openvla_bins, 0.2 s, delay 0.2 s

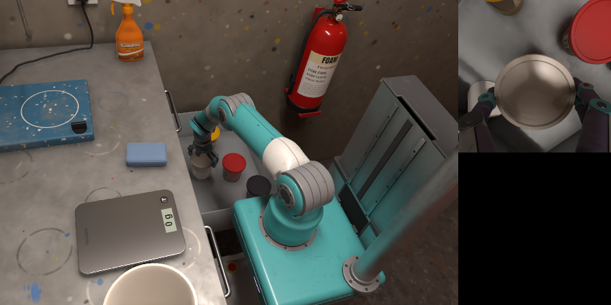R -98 21 1485, -4 50 87, 91 37 -16, 88, tips 0 -53 123, 10 50 124, -10 49 124. Camera 1288, 13 -64 -76

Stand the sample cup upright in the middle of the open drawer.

127 136 137 125 127 129 176 128 128 128 128 128 128 128 128 128
